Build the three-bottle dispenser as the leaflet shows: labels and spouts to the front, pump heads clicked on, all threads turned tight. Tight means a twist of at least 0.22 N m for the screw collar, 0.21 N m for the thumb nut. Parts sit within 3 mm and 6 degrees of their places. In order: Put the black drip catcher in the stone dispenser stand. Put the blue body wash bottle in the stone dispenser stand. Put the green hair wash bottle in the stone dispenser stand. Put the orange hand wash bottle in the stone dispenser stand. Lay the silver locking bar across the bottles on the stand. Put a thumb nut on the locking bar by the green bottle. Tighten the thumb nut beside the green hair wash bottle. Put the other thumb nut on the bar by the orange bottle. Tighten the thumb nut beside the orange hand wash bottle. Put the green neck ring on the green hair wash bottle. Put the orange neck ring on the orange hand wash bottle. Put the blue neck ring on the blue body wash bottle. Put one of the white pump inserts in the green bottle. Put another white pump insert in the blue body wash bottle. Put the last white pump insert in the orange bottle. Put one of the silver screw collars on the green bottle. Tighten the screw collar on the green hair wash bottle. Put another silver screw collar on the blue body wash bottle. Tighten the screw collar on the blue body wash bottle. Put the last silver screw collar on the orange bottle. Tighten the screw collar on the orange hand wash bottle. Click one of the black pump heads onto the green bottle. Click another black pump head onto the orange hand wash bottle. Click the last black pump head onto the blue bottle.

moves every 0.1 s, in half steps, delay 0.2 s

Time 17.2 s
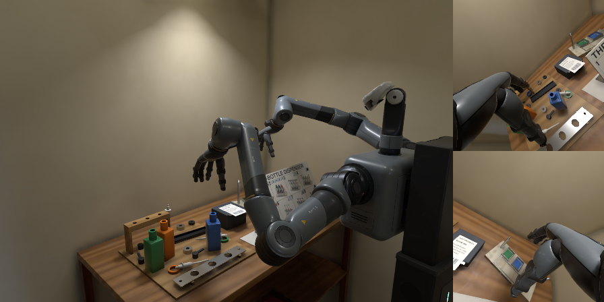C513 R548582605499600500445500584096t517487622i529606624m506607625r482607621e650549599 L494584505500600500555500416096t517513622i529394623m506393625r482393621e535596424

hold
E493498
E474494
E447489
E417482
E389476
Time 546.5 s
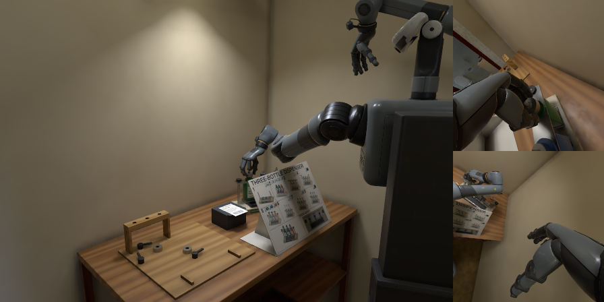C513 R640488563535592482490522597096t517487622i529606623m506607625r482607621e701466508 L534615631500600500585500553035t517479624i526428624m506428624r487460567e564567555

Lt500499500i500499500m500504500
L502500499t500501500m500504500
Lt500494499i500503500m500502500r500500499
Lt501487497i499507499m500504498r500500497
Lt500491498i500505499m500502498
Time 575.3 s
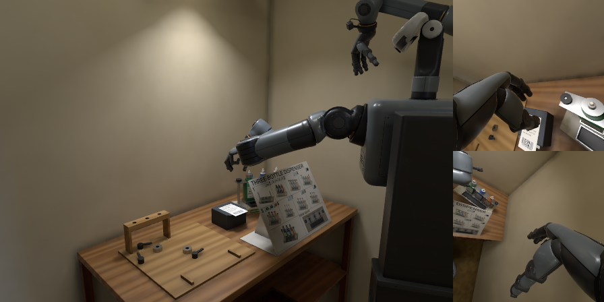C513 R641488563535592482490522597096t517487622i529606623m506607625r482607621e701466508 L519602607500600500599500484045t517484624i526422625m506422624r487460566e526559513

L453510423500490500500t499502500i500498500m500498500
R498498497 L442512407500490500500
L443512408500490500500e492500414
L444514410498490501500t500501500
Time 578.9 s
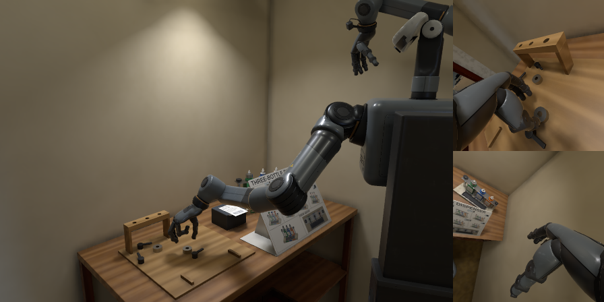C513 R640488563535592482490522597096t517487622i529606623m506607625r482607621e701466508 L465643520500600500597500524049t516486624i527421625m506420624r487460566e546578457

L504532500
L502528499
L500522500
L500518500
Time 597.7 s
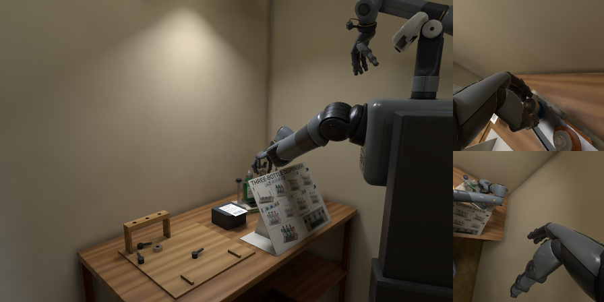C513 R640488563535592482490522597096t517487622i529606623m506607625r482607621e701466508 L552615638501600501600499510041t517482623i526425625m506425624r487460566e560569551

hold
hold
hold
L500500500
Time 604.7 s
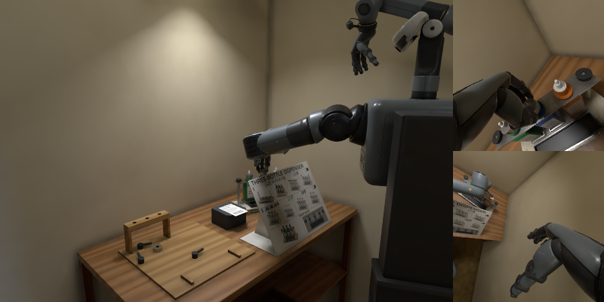C513 R640488563535592483490522597096t517487622i529606623m506607625r482607621e701465508 L553615637499600499525499403028t516476624i525432625m506432624r487459557e532557528

L498504501499552498500
L498502501499522498500
hold
hold
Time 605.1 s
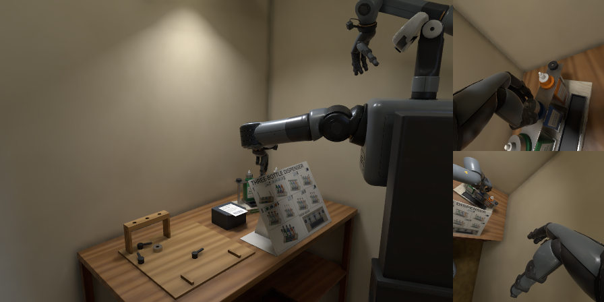C513 R640488563535592482490522597096t517487622i529606623m506607625r482607621e701466508 L553615637499600500469500405028t517476624i525432625m506433624r487458557e529549529

Lt502483496i499510498m500506498r500499500
Lt501492499i500504499m500503499
L499504503500498500500t500501500i500499500m500499500r500501500
L498504501500492500500t500501500r500501500
L498504501498464501500t500501500i500498500m500498500e499510491
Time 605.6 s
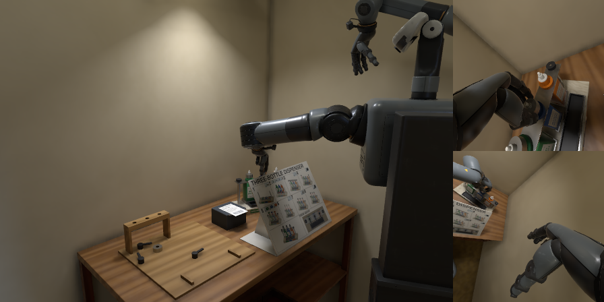C513 R640488563535592482490522597096t517487622i529606623m506607625r482607621e701466508 L553615637500600500467500406029t517477624i525432625m506432624r486457557e529548529

L498502501500434500500t500501500i500498500m500498500
L500500500503414501500t500503500i500496500m500496500
L501498502503404501500t500504499i501494499m500495500r500501504
L501496502501398502500t500503500i500496500r500501505
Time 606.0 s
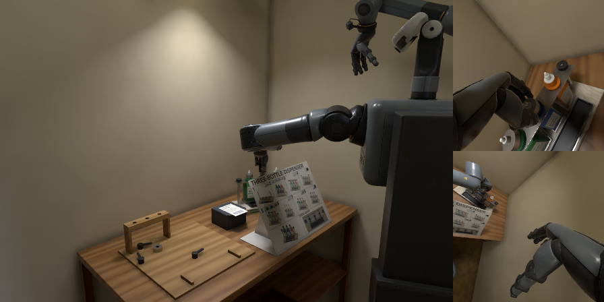C513 R640488563535592482490522597096t517487622i529606623m506607625r482607621e701466508 L553616637500600499500499400033t516479624i526429625m506430624r487458557e529551528

L501496502501396502500t500501500i500498500m500497500r500501505
L502498503501396502500r500501506
L503498501501396502500
L503498501499396503500
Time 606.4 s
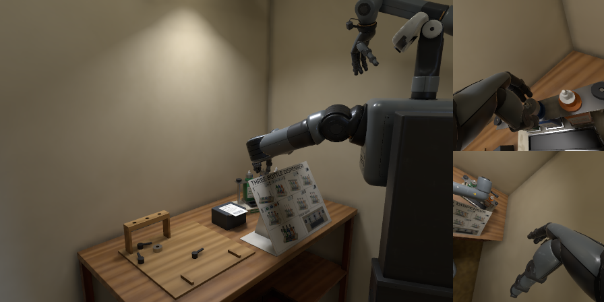C513 R640488563535592482490522597096t517487622i529606623m506607625r482607621e701466508 L552616638501600500569499428041t516483624i526424625m506425624r487459562e536562533

L502498499498394501500r500500502e592512576
L503498498498400501500
L503496498499406503500
L503498498498436501500
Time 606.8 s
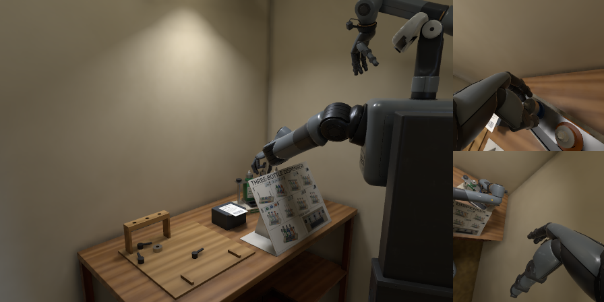C513 R640488563535592482490522597096t517487622i529606623m506607625r482607621e701466508 L552616638501600501600499499041t516482624i526424625m506425624r487460566e554568547

L503498498498474501500
hold
hold
hold
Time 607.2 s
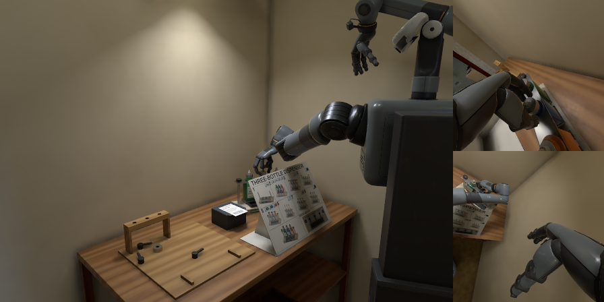C513 R641488563535592482490522597096t517487622i529606623m506607625r482607621e701466508 L553616638500600500593500536041t516482624i526424625m506425624r487460567e568566557

hold
Lt501495500i499505500m500504501
Li499506500
Lt500495500i499506500m500505500
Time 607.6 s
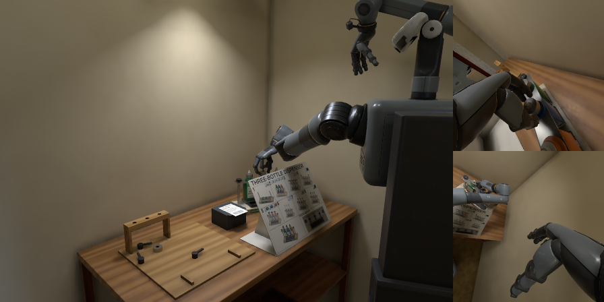C513 R640488563535592482490522597096t517487622i529606623m506607625r482607621e701466508 L552616638500600500593500536041t516482624i526424625m506425624r487460567e568566557

Lt500496500i500502500m500506500
Lt500496500m500506500
Lt500501500m500506500
Lt500494499i500506499m500502499r500500499
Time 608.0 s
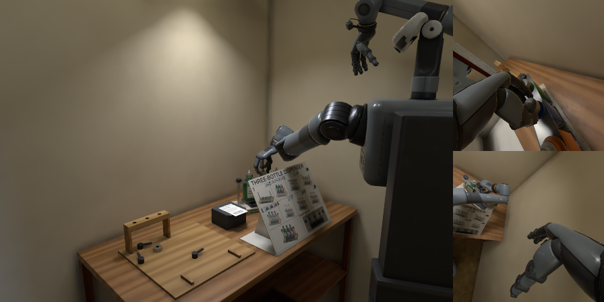C513 R640488563535592482490522597096t517487622i529606623m506607625r482607621e701466508 L552616638500600500593500536031t517477624i526429625m506431625r487460567e568566557

Lt501487497i499509498m500505497r500500497
Lt502481495i499511497m500508496
Lr500500497
L502498499500516500500t502482495i499511497m500509497r500500497
L500498500500554500500r500500497
L499500503502586499500r500500497e412510440
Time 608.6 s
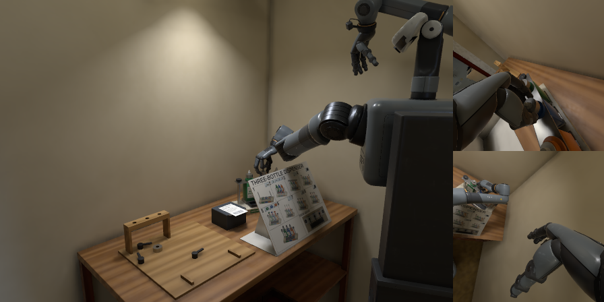C513 R640488563535592482490522597096t517487622i529606623m506607625r482607621e701466508 L552616638500600500593500536028t517476623i526431625m506432624r487460564e568566557

L498500504501598497500r500500497
L498500504499604498500t502482495
L499500503500604500500r500499498
L500500504500606500500
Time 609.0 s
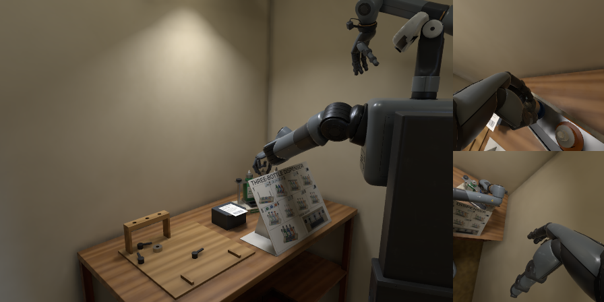C513 R640488563535592482490522597096t517487622i529606623m506607625r482607621e701466508 L552616637500600500598500481027t516476623i526431624m506433624r487460560e552568546

L499502503499606498500e432452442
L499502503499606498500i499509498m500507498r500499499
L499502503499604498500
L501502502499598498500
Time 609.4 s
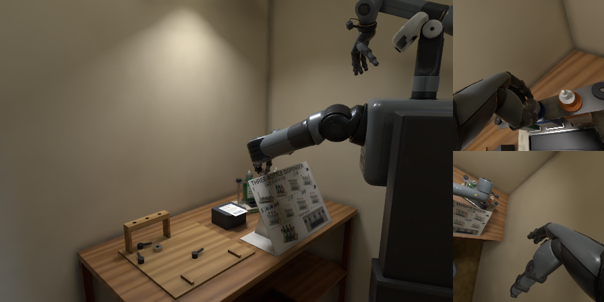C513 R640488563535592482490522597096t517487622i529606623m506607625r482607621e701466508 L552616637499600500555500416027t516477623i525432624m506434624r487459558e535561532

L501502502499586498500r500499499
L501502502499570498500e496460512
L501500502499542498500
L500500500499514498500
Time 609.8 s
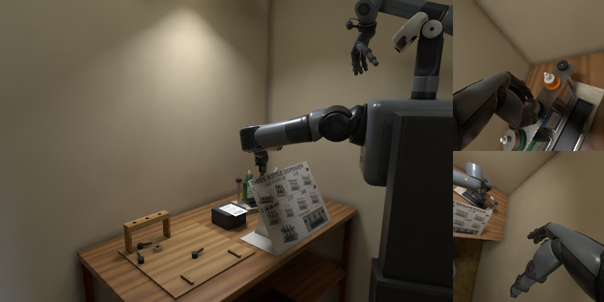C513 R640488563535592482490522597096t517487622i529606623m506607625r482607621e701466508 L553616637499600500485500401027t516477623i525432624m506434624r487458557e529550528

hold
hold
Lt502485497i499507499m500504499
Lt501495499i500502499m500502499
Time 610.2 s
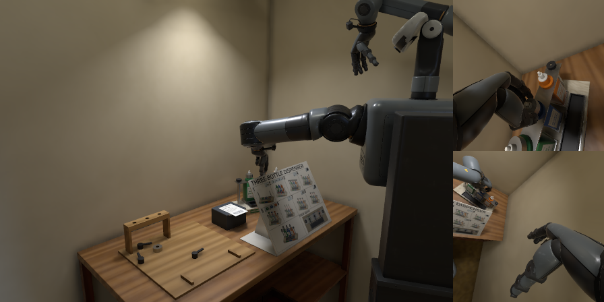C513 R640488563535592482490522597096t517487622i529606623m506607625r482607621e701466508 L553616638500600500467501406027t517477623i525432624m506434624r486457556e529547529

Lt500501500i500499500m500499500
L500502500498494501500t500501500i500499500m500499500
L500502500498466501500t500501500i500498500m500498500e499512491
L500500500500438500500t500502500i500498500m500497500
L500498500503420501500t500504500i500495500m500494500r500501502
L500498500501406502500t500504500m500493500r500501505
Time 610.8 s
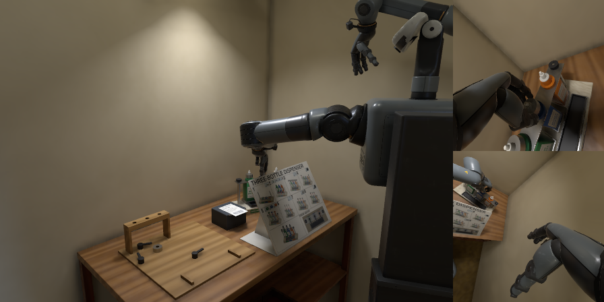C513 R640488563535592482490522597096t517487622i529606623m506607625r482607621e701466508 L552616638500600499478499403032t517479624i526430625m506432624r486457556e529548529

L501498502501398502500t500502500m500495500r500502506
L502498503503396501500t500499500r500502506
L503498501501396502500t500499500r500501505
L503498498499396503500
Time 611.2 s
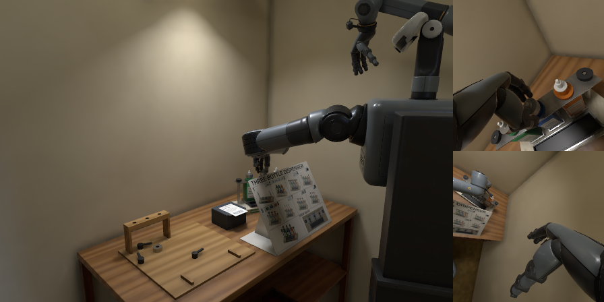C513 R640488563535592482490522597096t517487622i529606623m506607625r482607621e701466508 L552616637501600499543499410041t516483624i526425625m506425624r487459561e533557530

L503498498499394503500r500500502
L504498500499396503500r500500501e591516575
L504498500499400503500
L503498498498404501500
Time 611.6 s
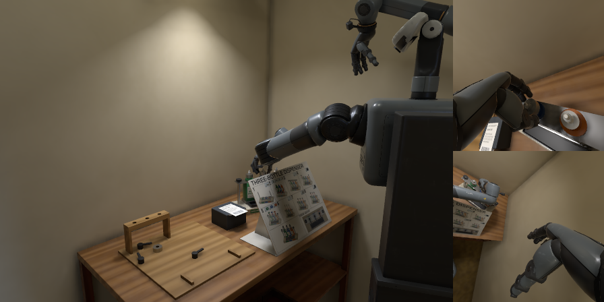C513 R640488563535592482490522597096t517487622i529606623m506607625r482607621e701466508 L552616638501600500595499468041t517482624i526425625m506425624r487460566e548567543

L502498496498432501500
L502498496498472501500
hold
hold
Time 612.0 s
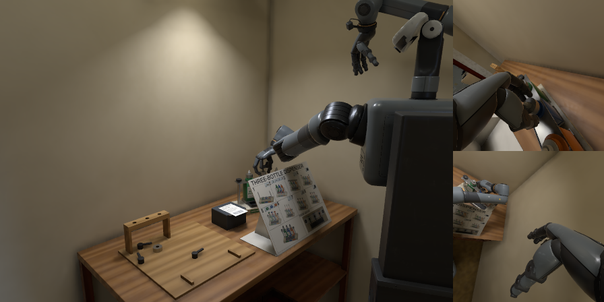C513 R641488563535592482490522597096t517487622i529606623m506607625r482607621e701466508 L553616638500600500594499533041t517482624i526425625m506425624r487460566e566566556

hold
hold
L501500502t500496500i500504500m500503500
Lt500495500i500505500m500504500
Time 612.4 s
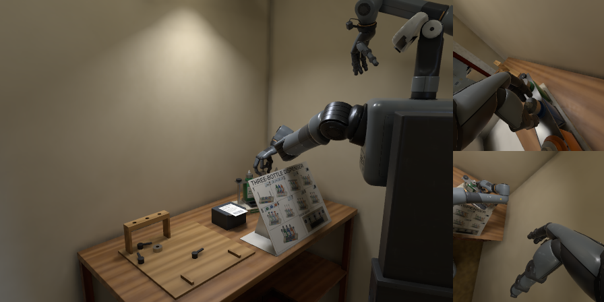C513 R640488563535592482490522597096t517487622i529606623m506607625r482607621e701466508 L552616637500600500594500535041t517482624i526425625m506425624r487460566e567566557

Lt500495500i500505500m500504500
Lt500496500i500502500m500504500
Lt500496500i500499500m500504500
Lt500501500i500499500m500504500
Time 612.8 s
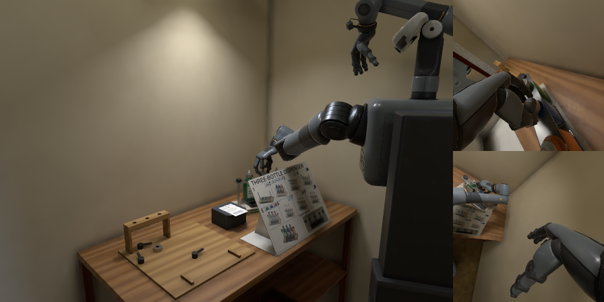C513 R640488563535592482490522597096t517487622i529606623m506607625r482607621e701466508 L552616638500600500594500535033t517478624i526428625m506428624r487460566e567566557

Lm500501500
Lt501494498i500504499m500502499
Lt501486497i499507499m500505498r500500497
Lt502481495i499510498m500508497
L500500500500512500500r500500497
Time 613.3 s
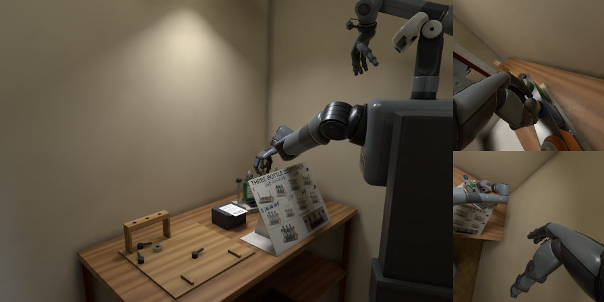C513 R640488563535592482490522597096t517487622i529606623m506607625r482607621e701466508 L552616638500600500594500535030t517476623i526429624m506431624r487460566e567566557

L498500501500546500500t502483496r500500497
L497500502500578500500r500500497e419510445
L497500502500594500500r500500497
L497502502500598500500r500500497
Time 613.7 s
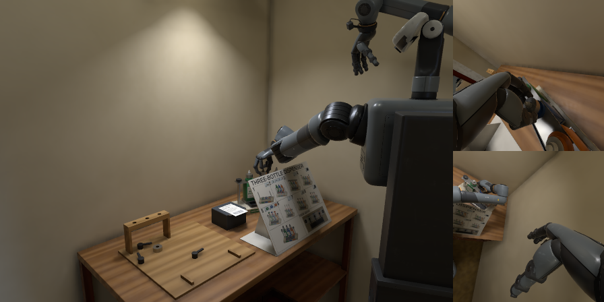C513 R641488563535592482490522597096t517487622i529606623m506607625r482607621e701466508 L552616638500600500599500512028t516475623i526429625m506432624r487460562e563567554

L498502504499600498500
L498502504499600498500e421462437
L498502504500602500500r500499498
L498502504499600498500
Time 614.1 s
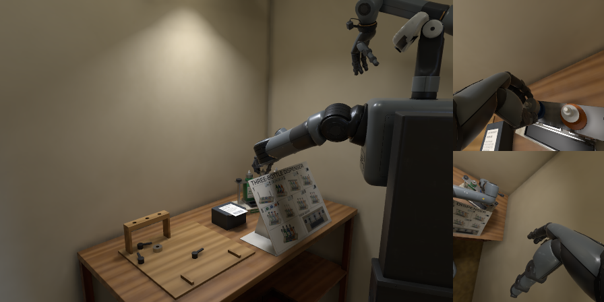C513 R640488562535592482490522597096t517487622i529606623m506607625r482607621e701466508 L552616637500600499581500442028t516475623i526430624m506432624r487460559e544566540

L499504506499598498500
L500504504501596497500r500498499
L499502503501590497500
L502504503499576498500e491450508
